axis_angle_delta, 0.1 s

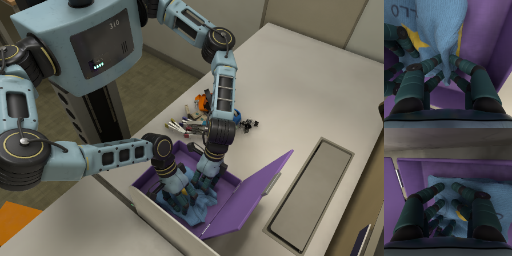R 508 -130 787, 47 -7 -88, -88 -4 -47, 12, tips 19 -14 131, 19 14 131, -19 14 131, -19 -14 131. L 515 -38 781, 0 -28 -96, 0 96 -28, 6, tips 19 7 130, 19 -15 132, -19 -11 132, -19 8 131. Base. Camera 745 -386 1563, -40 50 -77, 78 62 0

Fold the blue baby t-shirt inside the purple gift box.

right position: 0.0 -0.1 -0.3; rotation: -0.93 0.36 -0.05 0.3; gripper: 1.2; thumb: 0.0 0.0 0.0; index: 0.0 0.1 -0.1; middle: 0.0 1.4 0.3; ring: 0.0 0.0 0.0
left position: 0.1 0.4 -0.2; rotation: 1.00 0.04 0.00 5.0; gripper: 0.0; thumb: 0.0 -2.7 -1.8; index: 0.0 4.6 -3.6; middle: 0.0 4.4 -3.5; ring: 0.0 -4.0 -3.3
base: 0.0 0.0 0.0
